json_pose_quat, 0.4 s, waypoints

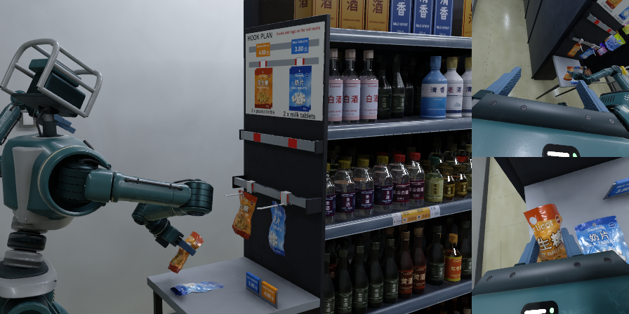R 444 -29 98, 72 -2 -69, -2 -100 1, 43. L 184 466 485, 76 -43 -49, -32 -90 29, 110. Base. Camera -232 -1504 649, 50 85 -15, 86 -50 0
{"right": {"position": [0.444, -0.029, 0.098], "rotation": [0.008, 0.920, -0.009, 0.393], "gripper": 0.043}, "left": {"position": [0.184, 0.466, 0.485], "rotation": [0.208, 0.859, -0.074, 0.462], "gripper": 0.110}, "base": [0.000, 0.000, 0.000]}

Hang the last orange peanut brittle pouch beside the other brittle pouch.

{"right": {"position": [0.469, -0.053, 0.145], "rotation": [0.014, 0.849, -0.013, 0.528]}, "left": {"position": [0.184, 0.466, 0.484]}}
